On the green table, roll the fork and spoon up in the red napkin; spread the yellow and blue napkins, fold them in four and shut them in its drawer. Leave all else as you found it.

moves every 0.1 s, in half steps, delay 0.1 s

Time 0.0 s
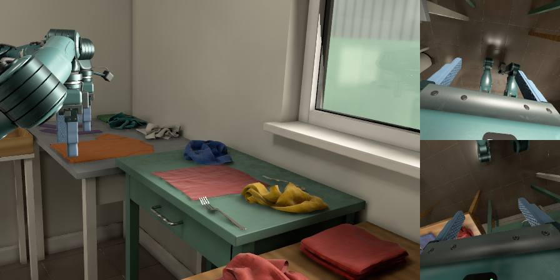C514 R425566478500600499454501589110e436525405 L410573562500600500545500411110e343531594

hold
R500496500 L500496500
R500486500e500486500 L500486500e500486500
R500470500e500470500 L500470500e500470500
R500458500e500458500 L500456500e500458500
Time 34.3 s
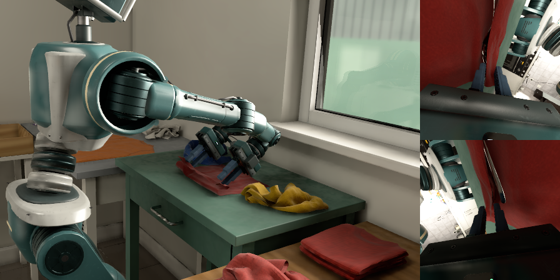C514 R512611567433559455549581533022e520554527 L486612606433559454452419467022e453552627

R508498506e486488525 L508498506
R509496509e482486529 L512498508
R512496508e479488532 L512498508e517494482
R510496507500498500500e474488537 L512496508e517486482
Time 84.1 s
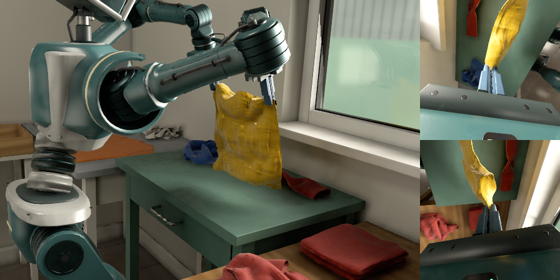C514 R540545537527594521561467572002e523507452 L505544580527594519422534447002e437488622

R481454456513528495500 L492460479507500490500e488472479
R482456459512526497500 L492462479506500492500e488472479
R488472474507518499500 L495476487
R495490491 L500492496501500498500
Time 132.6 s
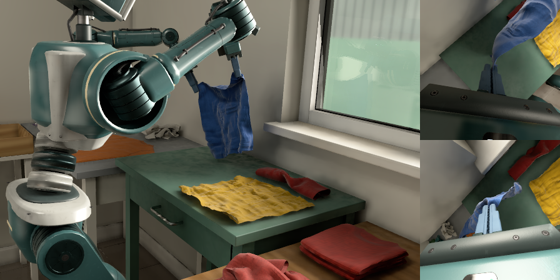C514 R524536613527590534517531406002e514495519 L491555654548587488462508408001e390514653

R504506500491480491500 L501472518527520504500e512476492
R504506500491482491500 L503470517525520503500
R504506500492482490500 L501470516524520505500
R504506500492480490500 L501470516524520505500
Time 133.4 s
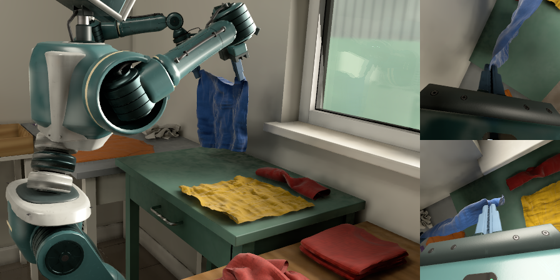C514 R526538612530590532546516413002e514497520 L492542661542590508437536431001e395507650

R502504501494488495500 L504480506514512502500
hold
R500500500500500500500
hold
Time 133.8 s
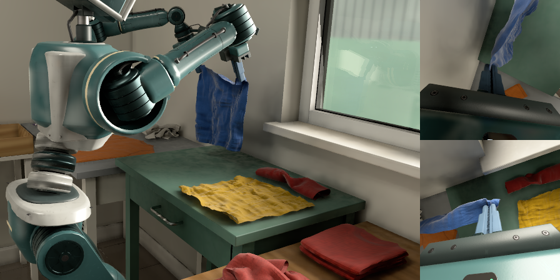C514 R526539613530590530552511416002e514497521 L493539662542590513431541440001e396506650

hold
hold
R514502517503498495500 L514504517503502497500
R529506533504498491500 L527506537508504493500e513500500
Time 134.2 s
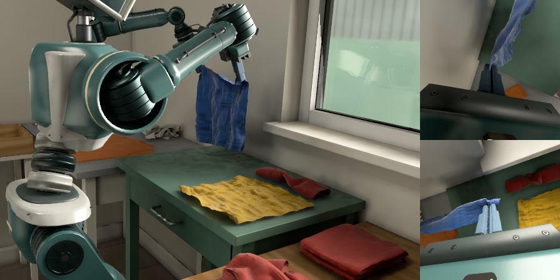C514 R526539613530590531552511415002e514498522 L493539662542590513432541440001e397506650

R536512541505498489500 L533510544509504491500
R533512537505498489500 L530512540509502491500
R528512530505498489500 L527514532509502491500
R524514524505498489500 L526514525509504491500
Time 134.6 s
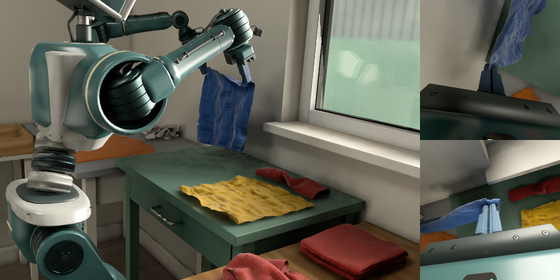C514 R533541621536587534554510417002e512501527 L500541670548586517433548444001e400507650

R523520517505498494500 L522520519507502494500
R520524514504498495500 L519524516504500495500
R517530510 L516530512
R513534510502500496500 L513532510502500496500
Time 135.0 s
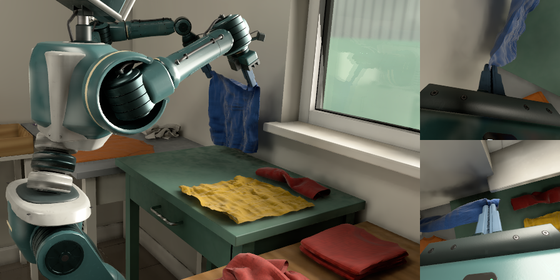C514 R538545624540584537556510418002e513504529 L504546674552583520434553447001e402510651

R509536509 L509534509
R506534505502500496500 L506536505502500496500
R500534500501500498500 L500536500501500498500e497506503
R494534495499500502500 L492534494499500502500
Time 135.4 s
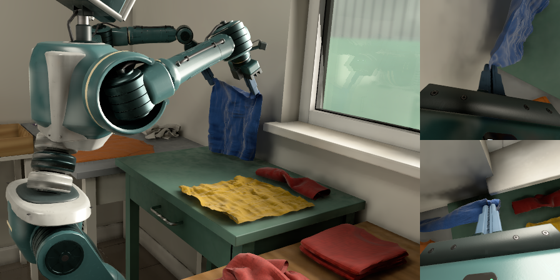C514 R540553626542583538556510418002e514508530 L506553675553582520435555447001e402513652

R485534489498500504500 L485532489
R478536485498500504500e506496492 L480536486498500504500
R474536484497500503500e506496487 L476538485
R473536481497500503500e507500490 L473536481498500504500
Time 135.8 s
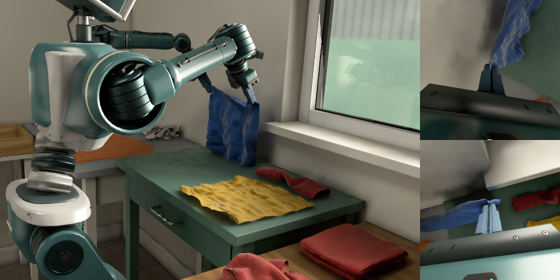C514 R536560623540584537555510417002e515508528 L503560673552583520434553447001e399514653

R470538479497500503500 L471538478498500504500
R468540479496500505500 L466538478497500505500
R463540476496500505500 L461542475497500507500
R458542472496500505500 L458544472497502507500
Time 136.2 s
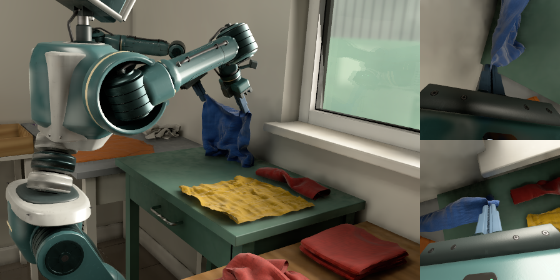C514 R530568619538586535555509417002e517508526 L496568669549585519433551446001e393517654

R453544469496500505500 L457544469499500506500
R456540471496500505500 L457540469499500506500
R472526480 L472526480
hold
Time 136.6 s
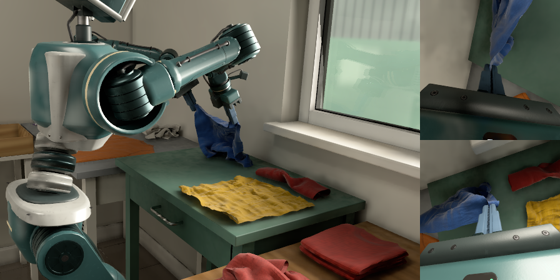C514 R521577613536588533555509417002e518509524 L487577663545587518431547445001e387520654

hold
hold
R496502498 L496502498
R481516489497498503500 L484516488499500502500e487496499
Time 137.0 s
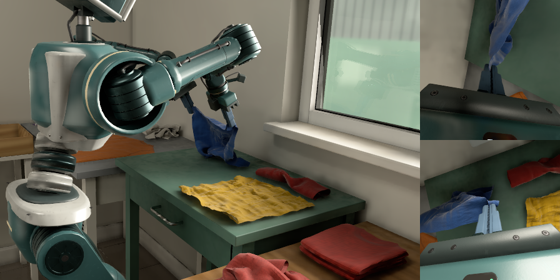C514 R521577613535588532555509417002e518509524 L487577662545588517430547445001e387520654

R466532478 L467532476498500504500e478504499
R460540473496500505500 L460538473499500506500
R462540473496500505500 L460540473499500506500
R463538476496500505500 L463540474497500505500
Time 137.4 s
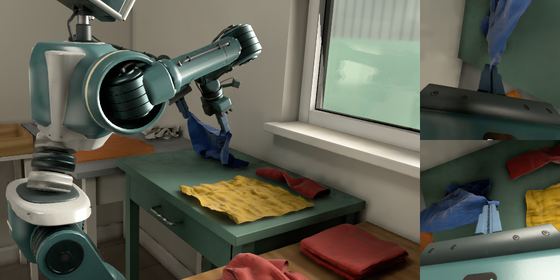C514 R514584608533589530555508417002e519510524 L480584658542589517429544445001e382522654

R463538476497500503500 L463540474497500505500
R463536476497500503500 L464538477499500506500e476526500
R463538476494500504500 L464536477499500506500
R464536477e496506509 L464536477499500506500
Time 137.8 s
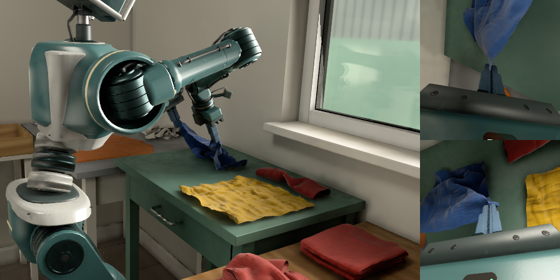C514 R506591603531591528555507417002e519512526 L473592653539591516428541445001e377527654

R467534476497500503500e492502512 L467534476499500506500
R465532475497500503500e496506509 L467534476499500506500
R466532478496500505500e498512510 L467532476499500506500
R466532478494500504500 L466532478499500506500
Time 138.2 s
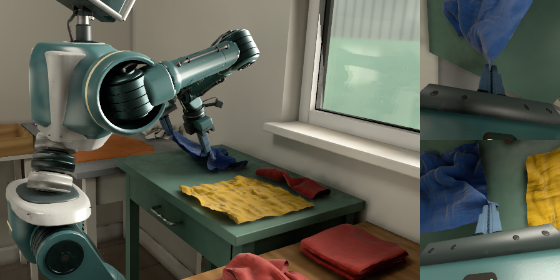C514 R499599598529592525554506416002e518513528 L466599648535592516426538444001e374529653

R466530478495500502500 L466530478499500506500e484522497
R464530477495500502500 L466530478501500507500
R466528478495500502500 L466528478501498507500
R468526479495500502500 L469526477502498505500
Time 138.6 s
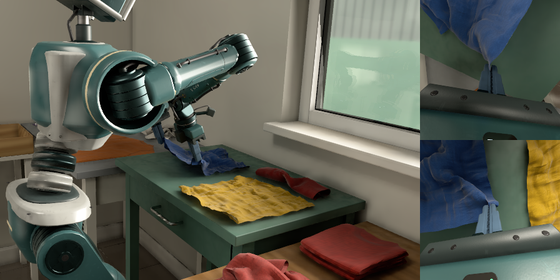C514 R492605593527594522554504416002e517516531 L459605643531594516425534444001e371533653

R468526479494500504500 L467526476501500507500
R468524479494502504500 L468524479501500507500
R470520479495502502500 L469522481501500507500
R470518479497500503500 L472518480499500506500
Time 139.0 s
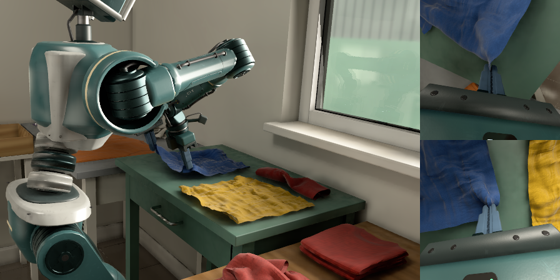C514 R485610589526595518553502415002e515518533 L452610639526595517424532444001e369535652

R472516480496500505500 L472516480497500505500
R473514481495500506500 L472514480495500506500
R473512483495500506500e495504506 L473514483495500506500
R473512483497500505500 L474512484497500505500
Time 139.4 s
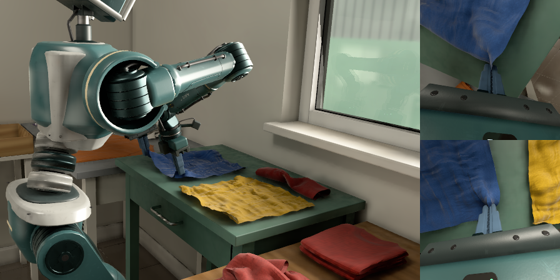C514 R480613585523596515553501415002e515520534 L447613635523596516422528443001e367535651

R476510485498500504500 L476510485497500505500
R487506490498500504500 L485504489
R495502496 L495502496
hold
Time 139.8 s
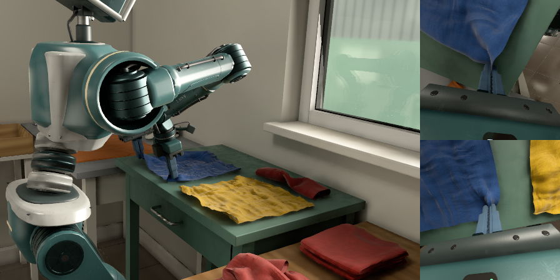C514 R476615582520597514553501415002e514521535 L442615632520597514422524443001e365537650

hold
R500500500500500500522 L500500500500500500522
R498502499 L498502499
hold
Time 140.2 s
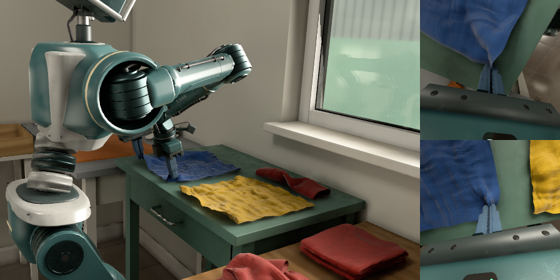C514 R476615582520597514553501415008e514521535 L442615632520597514422524443011e365537650

L498500499
R498494499497498503500 L498492499496500505500
R497486497495498506500 L496484498493500510500
R497476497495500506500 L494474499490500513500
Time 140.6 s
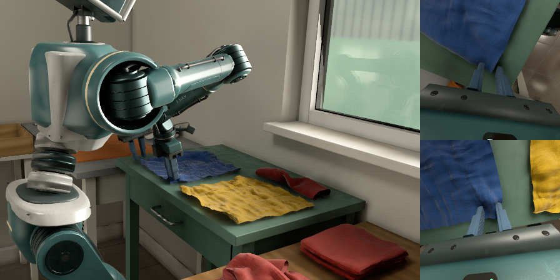C514 R475614582518598512554501416024e515521534 L441614632517598512421521442023e365536651

R496470494495502506500 L492468498490500513500
R497466492494500508500 L494466499490500513500
R499466493496498509506 L496470498491500514506
R508468493495488506500 L506474505493494510500
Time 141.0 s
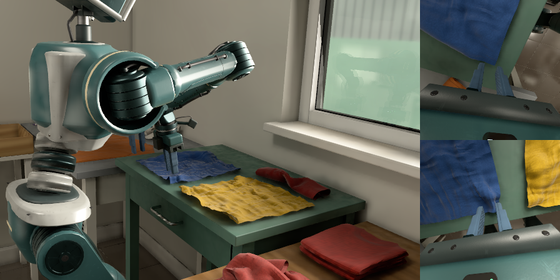C514 R474608581513599509554500416024e517518531 L440608632508600505420510441023e366534651

R515468491495476502500 L520478514496486505500
R527468490495470502500 L537480526497482503500
R536468488495470502500 L552482535498482504500
R548468487495470502500 L566482544498482504500
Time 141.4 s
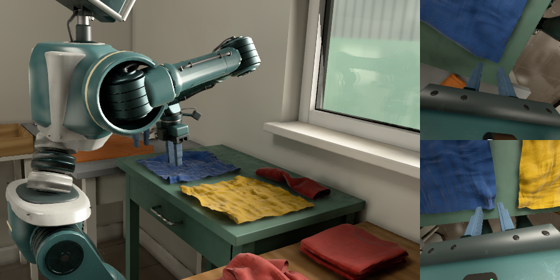C514 R478601579509599507567499426030e521515524 L445603635504600503425504434029e374532653

R553470485495470502500 L572484549498482504500
R558472485495470502500 L576484550497484501500
R559476487495468502500 L574488550497484501500
R557482487495468502500 L566490544499482502500e565486503
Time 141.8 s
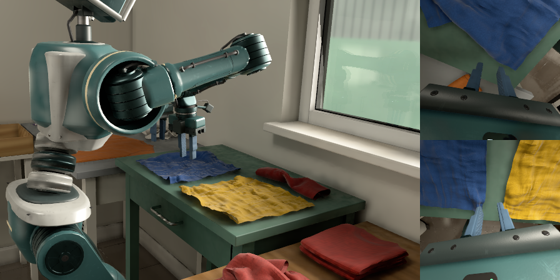C514 R489595576506600505581498442030e526514514 L460600645501600501434501425029e389529656

R554488488495470502500 L558494538499482502500e559490501
R552492489497470501500 L547498531500486500500e549492498
R548496491497468501500 L541502526500490500500
R546496491497468501500 L537504524500490500500
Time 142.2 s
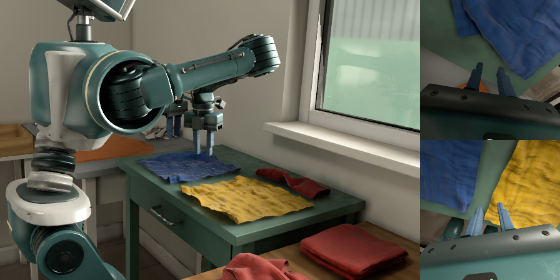C514 R501593573504600503592498462030e529515506 L472599653499600500443500418029e400527655

R545496492497468501500 L534506522500490500500
R547498493497468501500 L533510520501490498500
R547498493497468501500 L531512519501492498500
R547498493497468501500 L529516518500492500500
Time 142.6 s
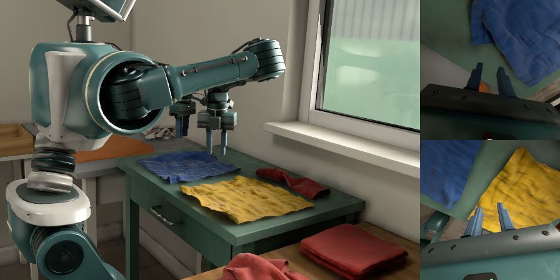C514 R509592572502600502598498481030e531517502 L478600657500600500448500415029e405528655

R549498494499468502500 L530516516500490500500
R549500494499468502500 L527520513500490500500
R549500494498468499500e503502488 L524522511503490499500
R546500495498468499500 L520526509503490499500
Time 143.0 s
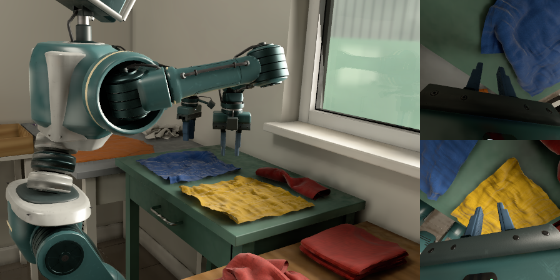C514 R520592571500600501600500507030e533519498 L485605660499600499455499411029e413531654

R546500495497470501500 L516526509500492500500
R530500496499480502500 L509518504500494500500
R512500499500492500500
hold
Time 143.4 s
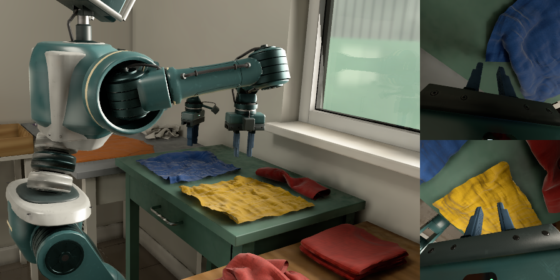C514 R528592570499600500597501525030e533520496 L488609661499600500460500408029e416533653

hold
hold
hold
L504512495500500500496
L509524491
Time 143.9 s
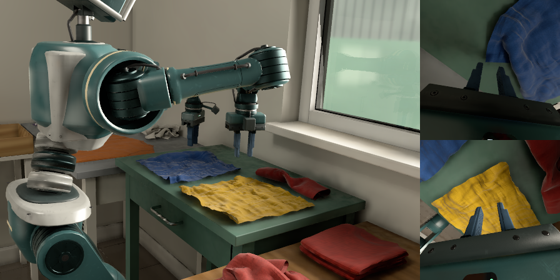C514 R528592570500600500597500525030e533520497 L488609661500600500460500408029e416533653

L511528490
L510524493
L507522494
L505520494
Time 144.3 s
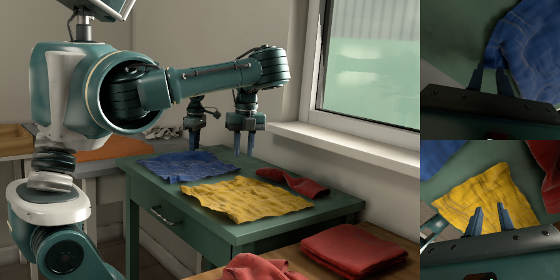C514 R528591570500600500597500525030e533520497 L490615659500600500460500408025e419536652

L503518497e510500498
L503516499e508498497
L501514498e505504498
L500512496
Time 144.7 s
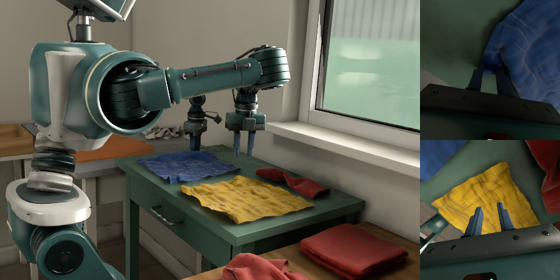C514 R528592570500600500597500525030e533520497 L491618659500600500460500408025e420536652

hold
hold
hold
L500504500500500500493
hold
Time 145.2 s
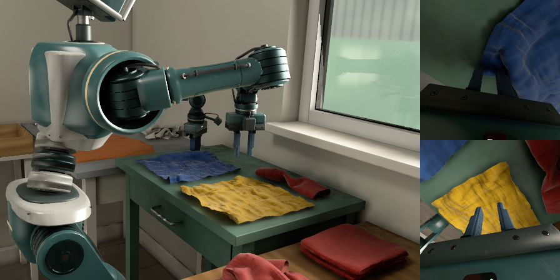C514 R528592570500600500597500525030e533520497 L491619658500600500460500408025e421537652

hold
hold
L498504499500500500496
hold
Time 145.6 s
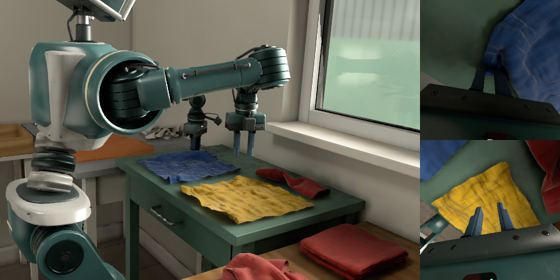C514 R528591570500600500597500525030e533520497 L491619658500600500460500408015e421537652

hold
L500504500499502502494
hold
L500504500500500500500
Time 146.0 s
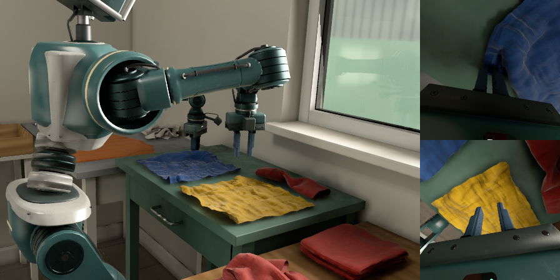C514 R528591570500600500597500525030e533520497 L491619658499600500459500409008e421537651

hold
hold
hold
L498504499500500500497
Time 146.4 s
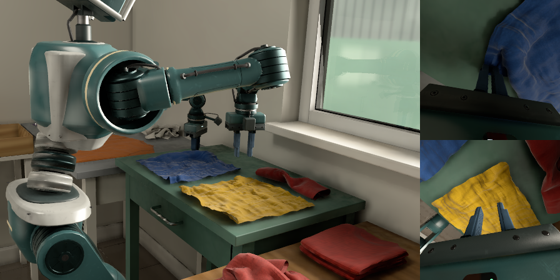C514 R528591570500600500597500525030e533520497 L491619658500600500459500409008e421537652

hold
L499504502500500500505
L499504502
hold
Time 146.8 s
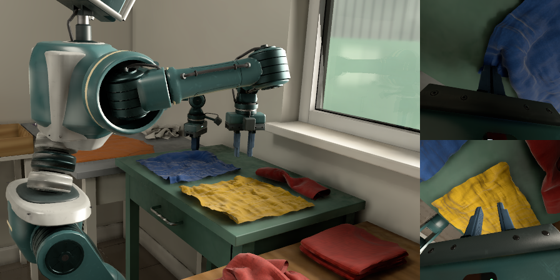C514 R528591570500600500597500525030e533520497 L491619658500600500459500409004e421537652

hold
L498504499499500502495
hold
hold
hold
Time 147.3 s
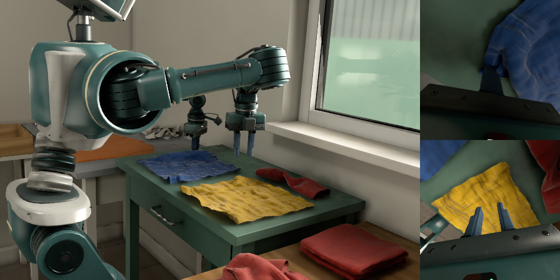C514 R528591570500600500597500525030e533520497 L491619658500600500460500409000e421537652

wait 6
L499504506500508500500
L499504511500514500500
L498504514500518500500
L498504514500518500500
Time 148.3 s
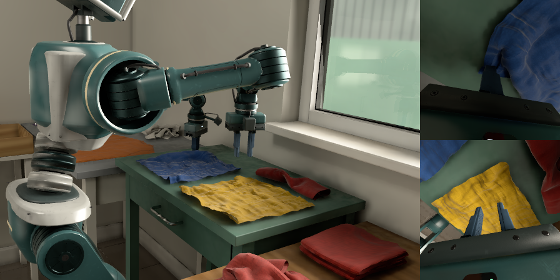C514 R528591570500600500597500525030e533520497 L491619660500600500454500411000e421537652

L499504517500518500500
L501504516499518502500
L501504516499518502500
L501504516500520500500
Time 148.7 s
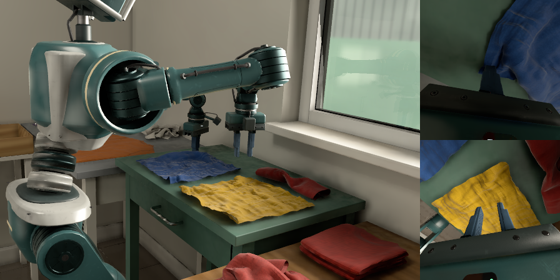C514 R528591570500600500597500525030e533520497 L491619663500600500443500418000e421538651

L501504518500522500500
L502504519500526500500
L504504520500528500500
L504504520502528501500
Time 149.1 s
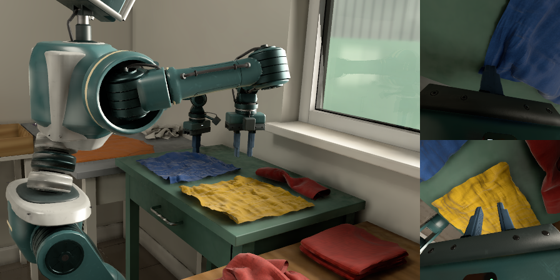C514 R528591570500600500597500525030e533520497 L492619666500600500430500429000e422540651

L504504520502528501500
L505504518500526500500
L503504512500516500500
hold
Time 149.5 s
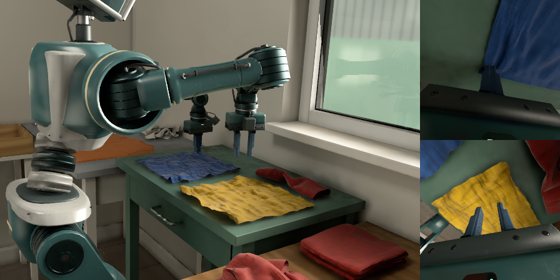C514 R528591570500600500597500525030e533520497 L493619669500600500418500443000e424541650

hold
hold
R505500498500496500500 L499492502
R511500496500494500500 L500482500e499486502
R515500491500492500500 L501476498e499478502
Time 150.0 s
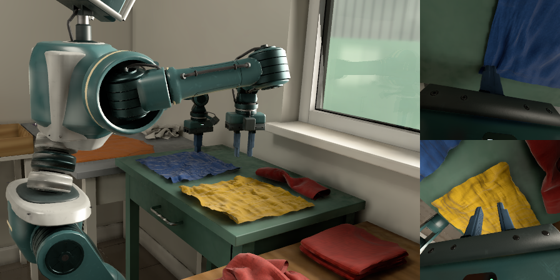C514 R529591570500600500596500526030e533520496 L493618670500600500417500444000e424540650

R518500489500492500500 L500474496500502500500e495480502
R522500486500492500500 L500474496
R525502485500492500503 L501474494500500500533
R531502481500492500500 L506474483
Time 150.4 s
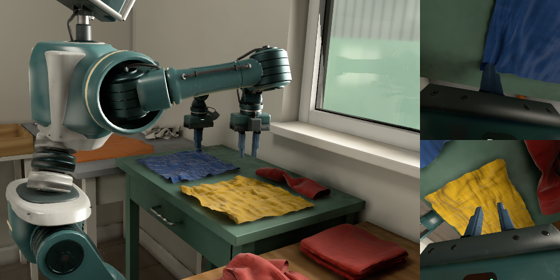C514 R532591567500600500595500532031e534521493 L493613669500600500417500444000e423536651

R534504478500492500500 L513472471
R540506475500492500500 L524470454
R545510470498490499500 L532470435
R551512466498490499500 L539470421
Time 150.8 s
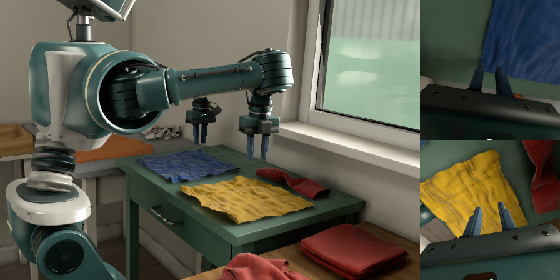C514 R540592563500600500593500538033e535523488 L496607662500600501417500444032e425533650

R552514464500490500500 L544472410e537480482
R552516464500490500500 L546474405e541480477
R550516464500490500500 L549478404e548482472
R546516468500490500500 L547484407
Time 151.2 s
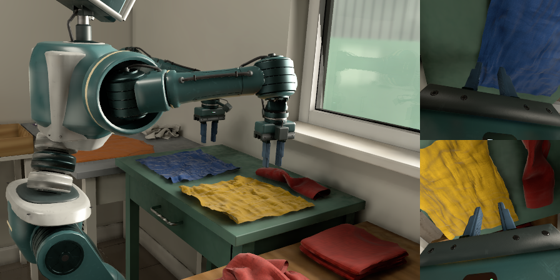C514 R551595555500600500590500545033e535525483 L505601643500600501417500444033e433529645

R540516470501492498500 L545490413
R534514474501494498500 L542496418
R531512477500496500500 L539500425
R530514478500496500500 L537502429e544498463
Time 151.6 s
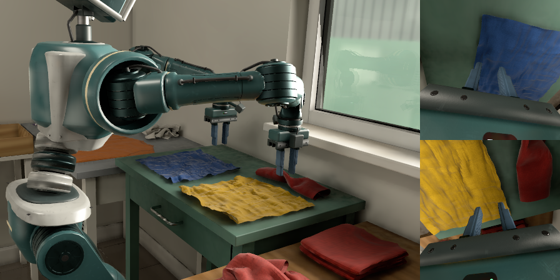C514 R559598549500600500587500549033e535528479 L514599625500600501417500444033e443529638

R528516478498496499500 L537504429
R525516479498496499500e499500493 L537506429
R524514480500496500500 L538510427
R524514480500496500500 L539512430
